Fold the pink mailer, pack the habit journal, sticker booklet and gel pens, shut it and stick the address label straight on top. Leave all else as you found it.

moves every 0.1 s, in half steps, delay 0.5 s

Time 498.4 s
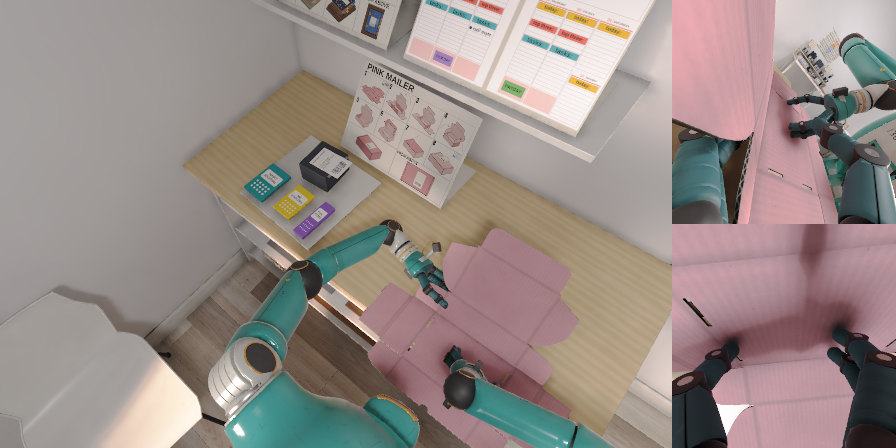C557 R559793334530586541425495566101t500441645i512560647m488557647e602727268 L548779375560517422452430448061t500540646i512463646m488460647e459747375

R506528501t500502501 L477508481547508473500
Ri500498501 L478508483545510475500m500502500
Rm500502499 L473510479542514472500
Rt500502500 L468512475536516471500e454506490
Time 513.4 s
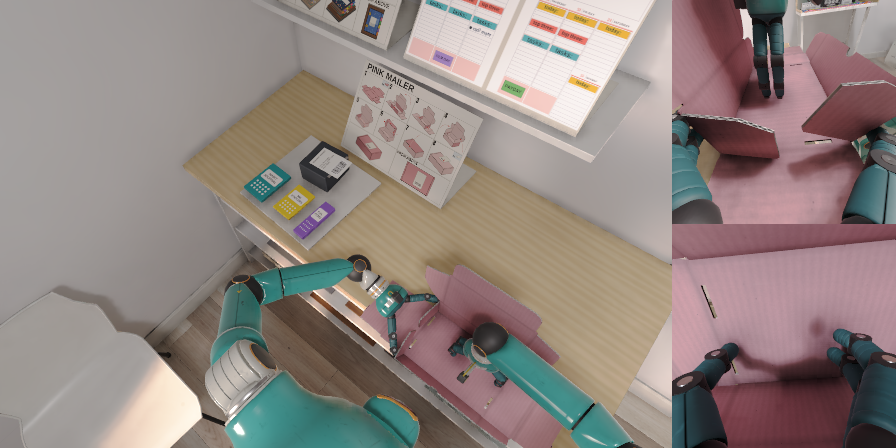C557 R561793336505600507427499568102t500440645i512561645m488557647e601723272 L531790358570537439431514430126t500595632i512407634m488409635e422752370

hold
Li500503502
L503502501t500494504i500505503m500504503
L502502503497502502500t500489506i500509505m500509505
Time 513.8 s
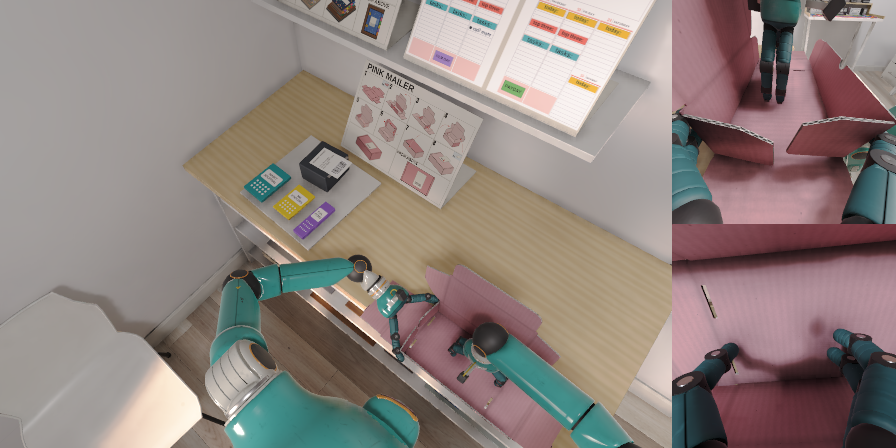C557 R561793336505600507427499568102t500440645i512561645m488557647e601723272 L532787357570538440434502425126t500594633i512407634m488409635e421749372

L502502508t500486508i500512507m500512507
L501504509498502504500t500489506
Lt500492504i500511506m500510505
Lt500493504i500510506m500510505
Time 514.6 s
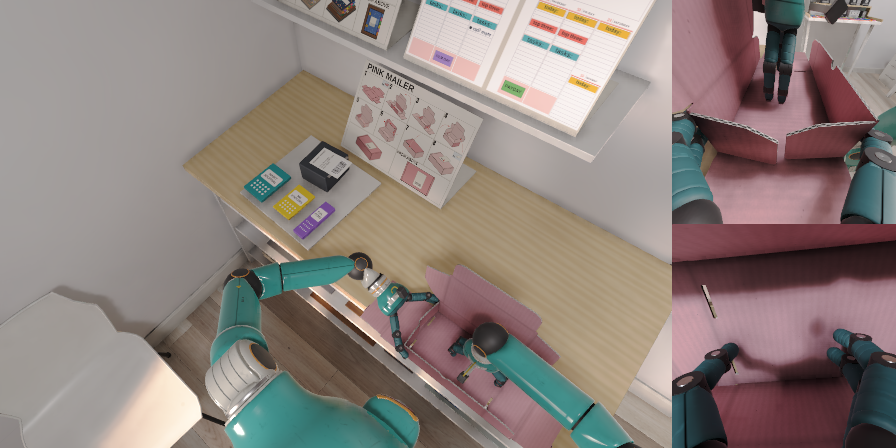C557 R561793336505600507427499568102t500440645i512561645m488557647e601723272 L532787358569538439434500425126t500584639i512413638m488414638e422749372

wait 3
Re487538498
Re482562490
Re477570489
R500530496e474570488
Re471570487
Rt500510501i500494502m500494500e473558491
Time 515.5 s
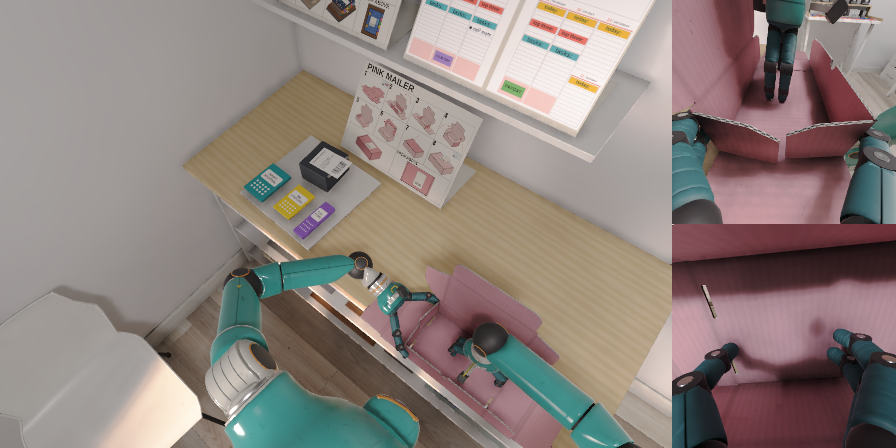C557 R561793336505600507427499568102t500440645i512561645m488557647e601723272 L532787358569538439434500425126t500584639i512415639m488415639e422749372

R501526494t500522501i500485503m500484501
R501520494t500536498i500475503m500475500
R500516496t500541496i500469502m500472499e499496506
R501508494t500533494i500468500m500477497
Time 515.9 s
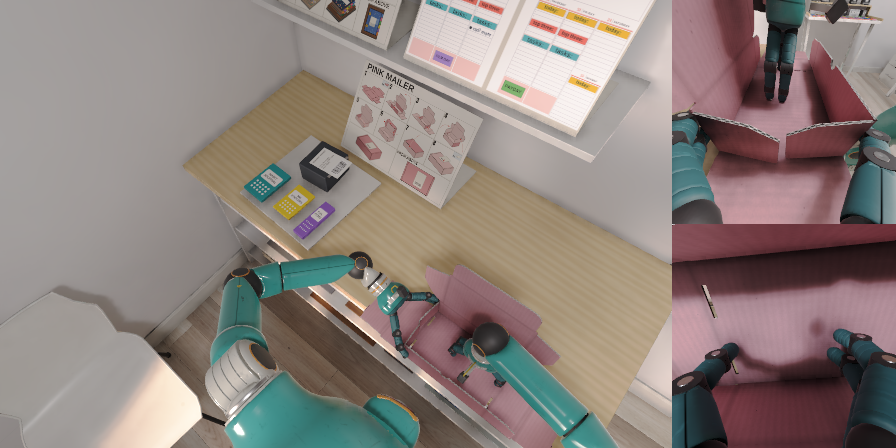C557 R561793336505600507427499568102t500440645i512561645m488557647e598734269 L532787358569538439434500425126t500584639i512415639m488415639e422749372

R505486490t500519494i500467498m500484496 Lt500493503i500510505m500510505
R505458485496502500500t500521491i500459492m500477493
R498440485501506509500t500516494i500473493m500481495
R496462486t500483507i500503502m500509504
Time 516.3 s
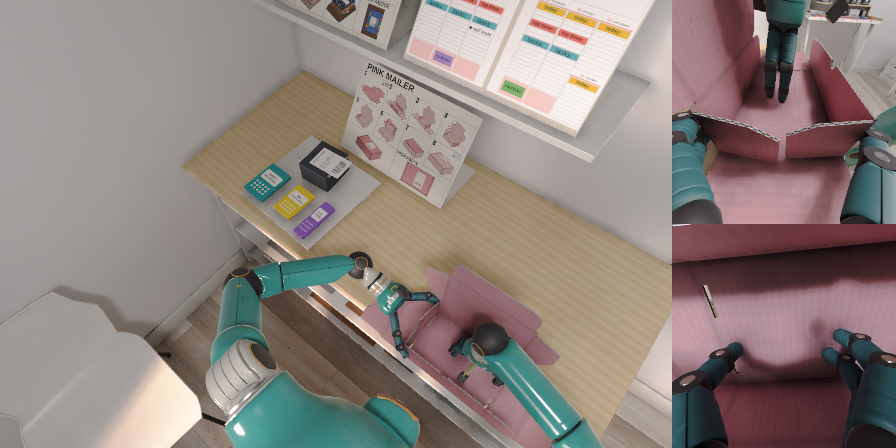C557 R561793336505600506427500568085t500451646i512560646m488546647e596740268 L532787358569538439434500425126t500584639i512415639m488415639e422749372

Lt500491504
Ri500514505
hold
R500500500500500500500 L500500500500500500500
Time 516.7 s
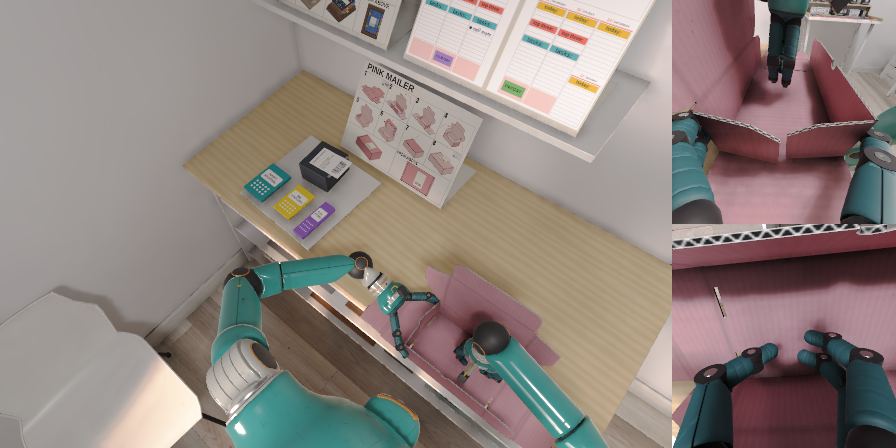C557 R561789335505600505427500569017t500488638i512525644m488519643e598737268 L532787358569538439434501425126t500585639i512415639m488416640e422749372

hold
hold
hold
hold
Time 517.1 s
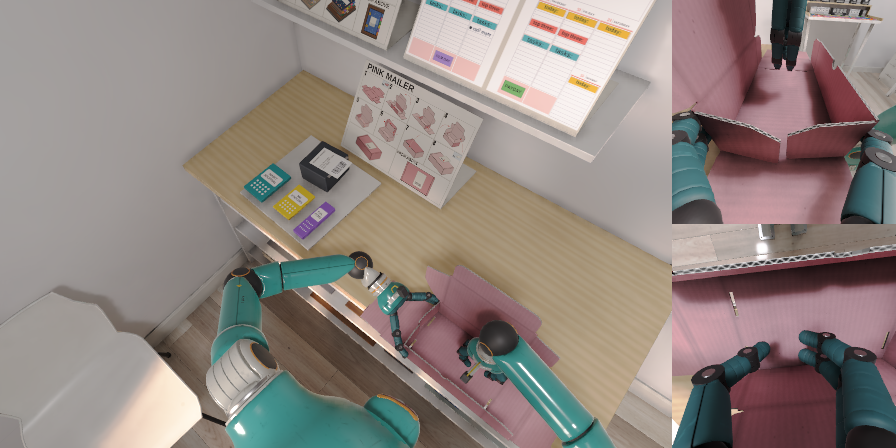C557 R561783333502600506429497570035t500474645i512526646m488525646e599736267 L532787358569538439434501425126t500585638i512416639m488416640e422749372

R499490494500502504500 L498506501498500501500
R500476488501506509500 L497508499496500500500
R508462483504520518500
R516456481511534529500
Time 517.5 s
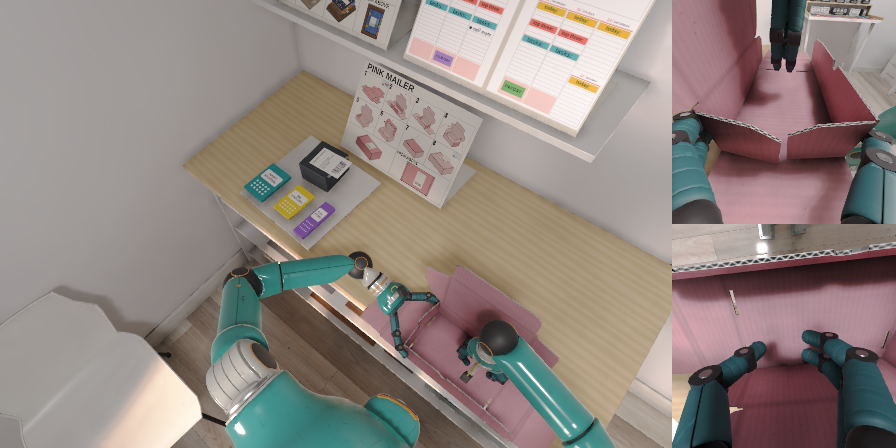C557 R561783333502600506429497570039t500471645i512528647m488527647e599736267 L532787358569538439434501425126t500585638i512416640m488417640e421748372

R523456476512540535500 Lt500490506i500508504
R529466471510542536500
R539484464509542534500
R548500456509540537500
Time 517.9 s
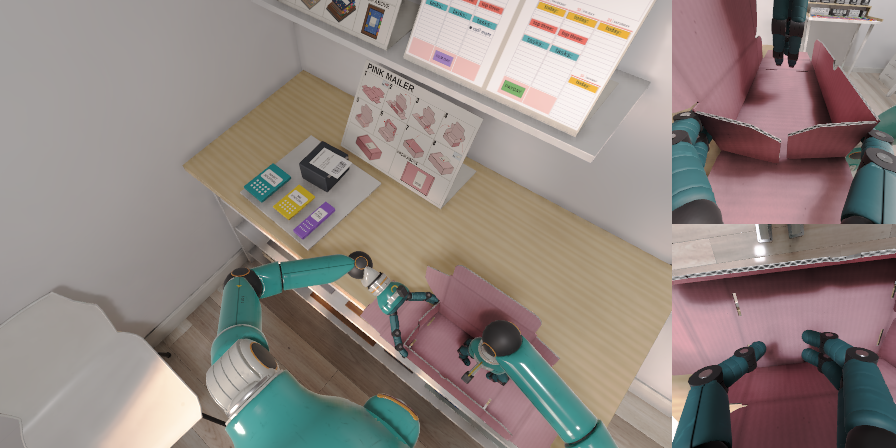C557 R561780332499600506430495571039t500471645i512528647m488528647e600735265 L532787358570538439434500425126t500585638i512416640m488417640e422749372

R553506453510538539500
R553508453507538538500
R552514463502538538500
R552520473499536540500
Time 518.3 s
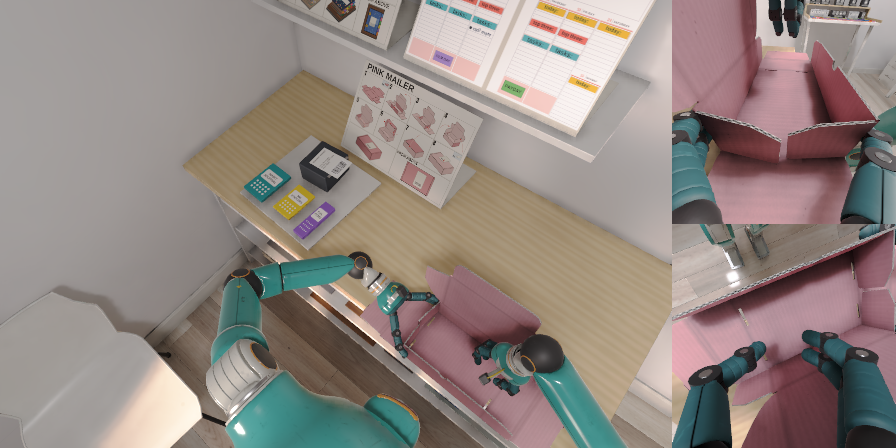C557 R565771327479596518456474586039t500471645i512528647m488528647e605736251 L532787358570537439434501425126t500586638i512416640m488417640e422749372

R551526483497534542500
R552530489493534542500
R550532493491534543500
R548532494493534542500
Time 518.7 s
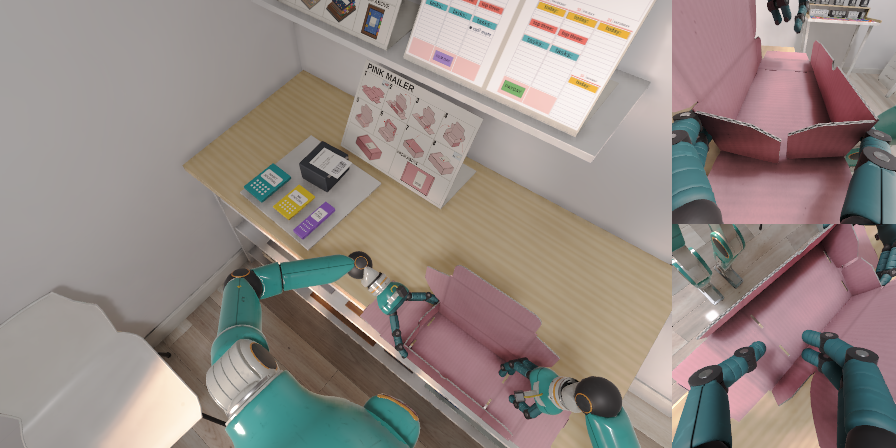C557 R575771318461586533492461592039t500471645i512528647m488528647e606741227 L532787358569537438434501425126t500586639i512416640m488417640e422749372

R548534499493534542500
R546536510491532543500
R534542536490526541500
R517546558491520536500
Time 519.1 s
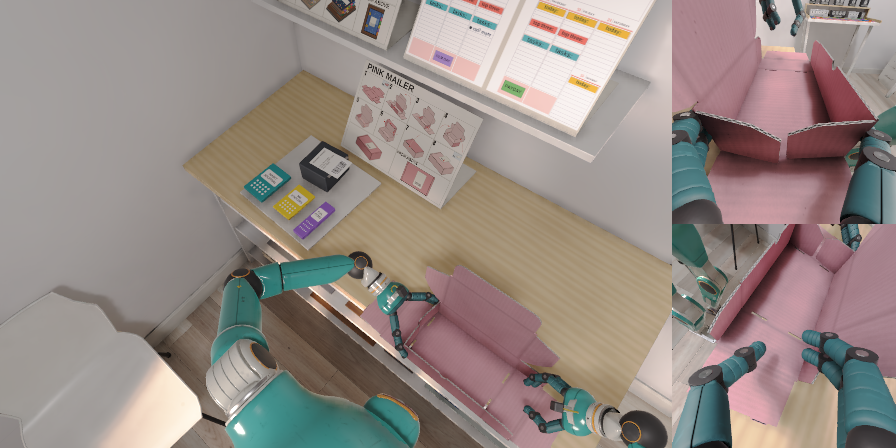C557 R587776313446572544529467590039t500471645i512528647m488528647e602745215 L532787358570537438434501425126t500586639i512416640m488417640e422749372

R483536553495510522500
R444528532499502510500
R436506495 L501506497
R431502467
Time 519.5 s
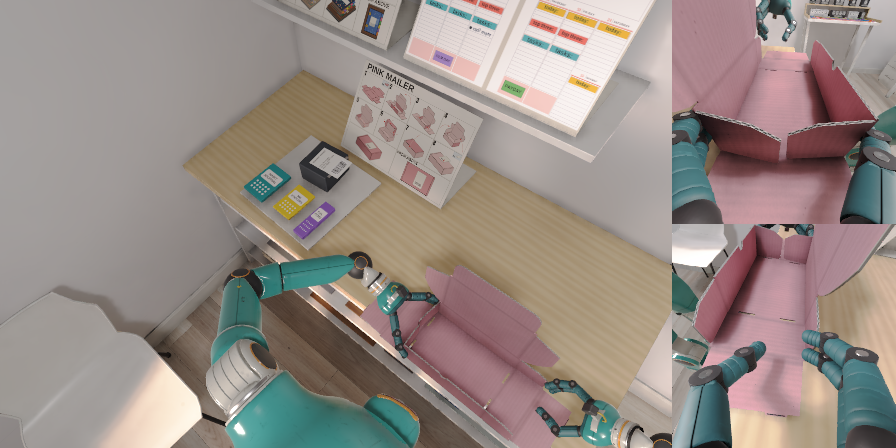C557 R597782313437555555558486580039t500471645i512528647m488528647e598751215 L532787358570537439434501425126t500586639i512416640m488417640e422749372

R427500477499504498500
R422502503498508497500
R424502530494520494500i500497499
R432502549489532493500
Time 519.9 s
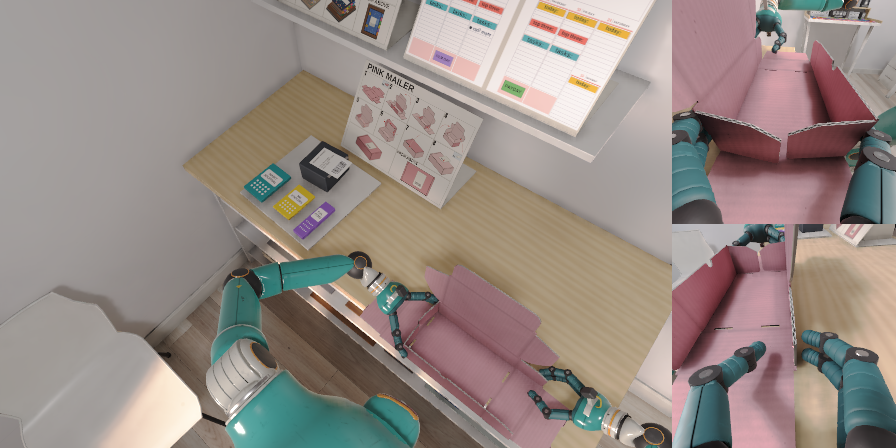C557 R594789323433545559566500575039t500471645i512527647m488528647e595757225 L532787358570537439434501425126t500586638i512416640m488417640e421749372

R448500557487540489500i500497500
R469490549487538489500 Lt500487506i500509504m500509504
R496460509494510494500
R521432466500480500500
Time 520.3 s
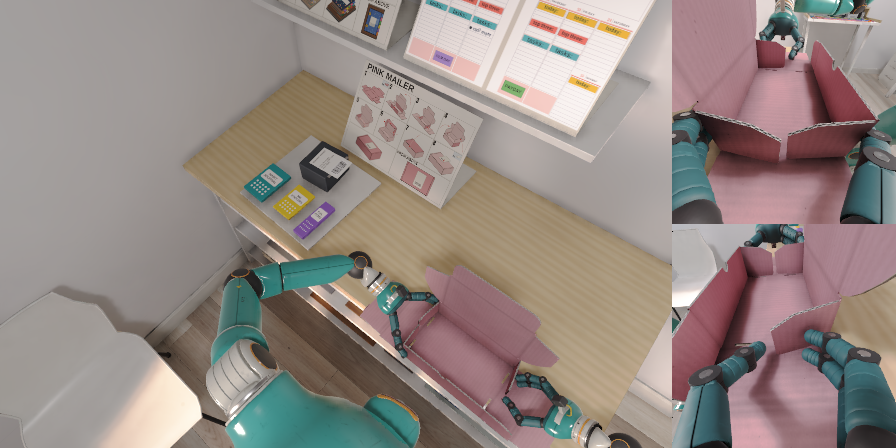C557 R579790320436546561569500572041t500471645i512531647m488528647e590760214 L532787358569537438433501425126t500586638i512416640m488417640e422749372

R534436430505468504500
R534456414507470507500i500501500
R529478405508474509500i500501500
R518494407508476509500
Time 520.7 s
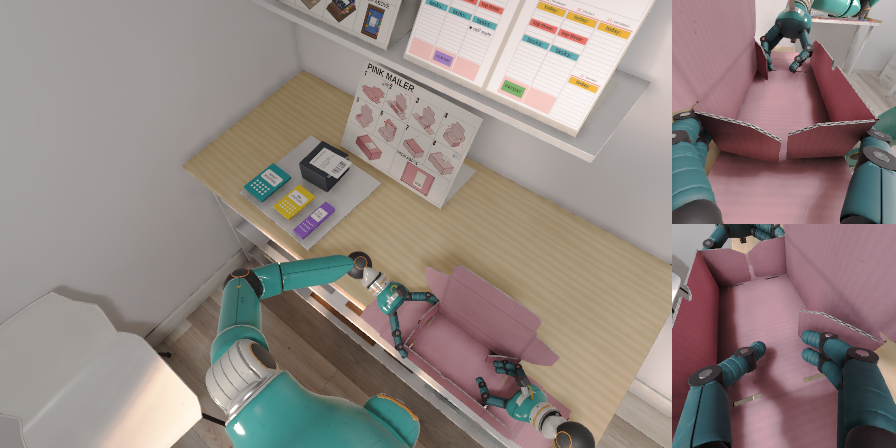C557 R568789331457556571585500552039t500471645i512526646m488528647e588762215 L532787358570537439434500425126t500586639i512416640m488417640e422749372

R497524422508478509500i500501500
R480550444507484507500
R486564478505492509500
R505562511505496509500
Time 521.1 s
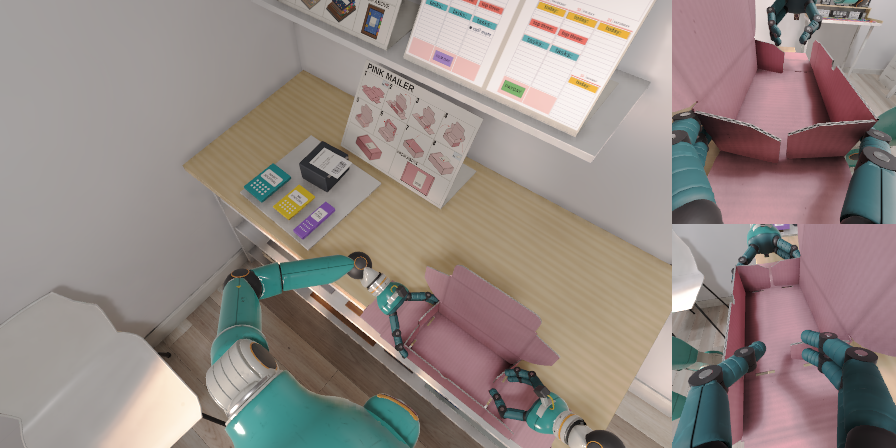C557 R573777318445554564575500566039t500471645i512527647m488528647e594753207 L532787358570537439434500425126t500585639i512416640m488416640e421749372

R524542544504498507500
R531518566502500503500
R514504576499498498500
R489500577495494491500
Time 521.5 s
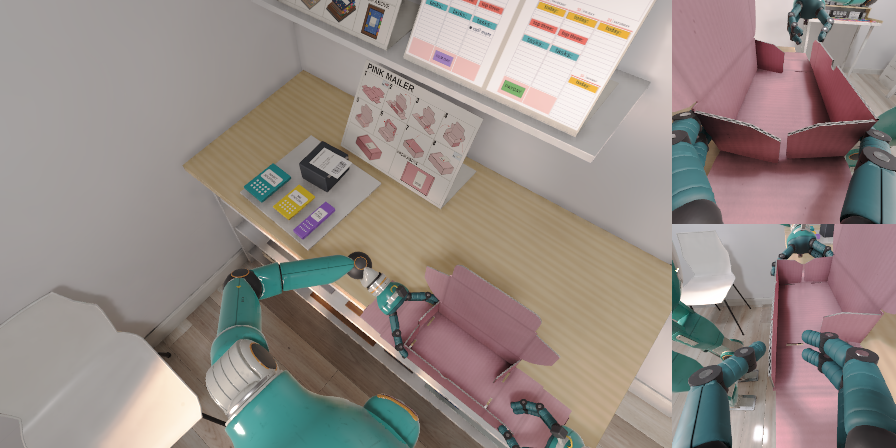C557 R573781301433546558565500576039t500471645i512528647m488528647e589753196 L532787358570537439434500425126t500585639i512416640m488416640e421749372

R462498568492486486500
R446498557491478485500
R436498541491474485500t500503500 Li500510505m500511505
R447494521492476486500
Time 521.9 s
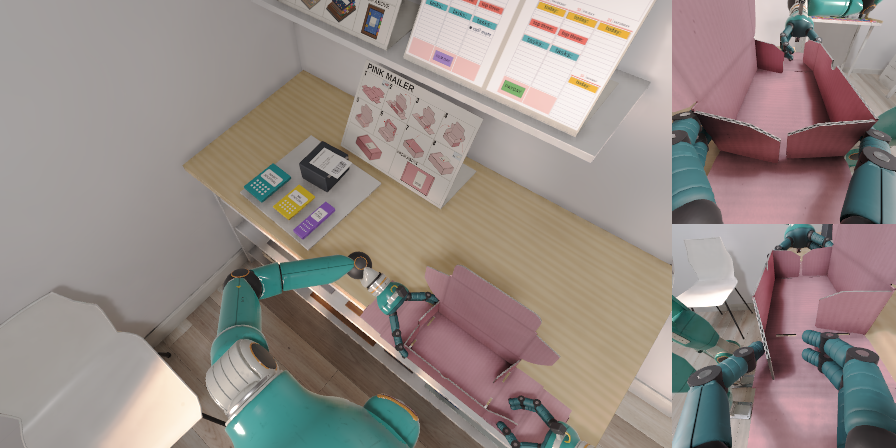C557 R576790308429541558563500577040t500470646i512528647m488528647e588760206 L532787358570537439434500425126t500585639i512416639m488416640e422749372

R495476496495500491500
R545458475498526497500
R560456449497532495500
R551460434493526493500t500499500
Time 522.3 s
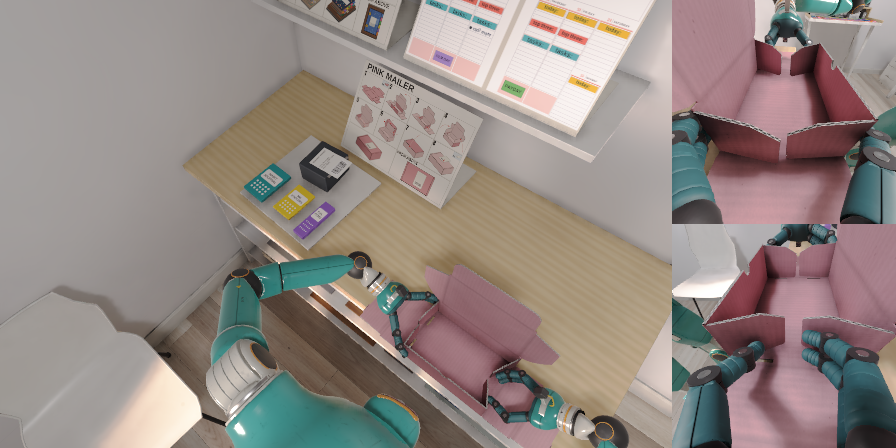C557 R569790323427549548554500584040t500470645i512528647m488528647e592759222 L532787359570537439434500425126t500585639i512416639m488416640e421749372

R544462426492522491500
R538466428492518491500t500499500
R523480453494510494500
hold
